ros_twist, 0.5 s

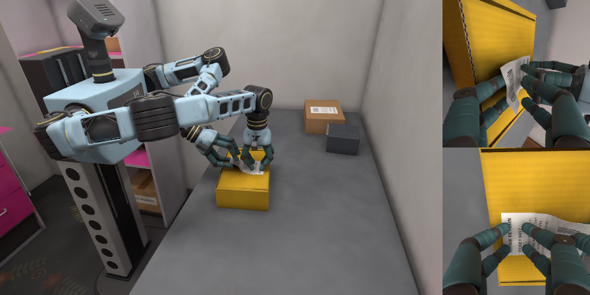R 528 7 871, 1 0 -100, -100 -5 -1, 15, tips 19 -16 131, 19 15 131, -19 17 132, -19 -17 131. L 449 2 888, 81 4 -58, 58 3 81, 19, tips 19 16 131, 19 -20 131, -19 -16 131, -19 15 131. Base. Camera 621 -690 1342, -25 83 -50, 97 25 -7

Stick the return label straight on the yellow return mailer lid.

right_twist: {linear: {x: 0.000, y: 0.000, z: 0.000}, angular: {x: 0.00, y: 0.00, z: 0.00}}
right_gripper: {position: 0.020}
right_thumb: {thumb_x: 0.000, thumb_y: 0.002, thumb_z: 0.000}
right_index: {index_x: 0.000, index_y: 0.000, index_z: 0.000}
right_middle: {middle_x: 0.000, middle_y: -0.003, middle_z: 0.001}
right_ring: {ring_x: 0.000, ring_y: 0.002, ring_z: 0.002}
left_twist: {linear: {x: -0.002, y: 0.000, z: 0.000}, angular: {x: 0.00, y: 0.00, z: 0.00}}
left_gripper: {position: 0.016}
left_thumb: {thumb_x: 0.000, thumb_y: 0.000, thumb_z: 0.000}
left_index: {index_x: 0.000, index_y: 0.008, index_z: 0.000}
left_middle: {middle_x: 0.000, middle_y: 0.000, middle_z: 0.000}
left_ring: {ring_x: 0.000, ring_y: 0.000, ring_z: 0.000}
cmd_vel: {linear: {x: 0.000, y: 0.000}, angular: {z: 0.000}}
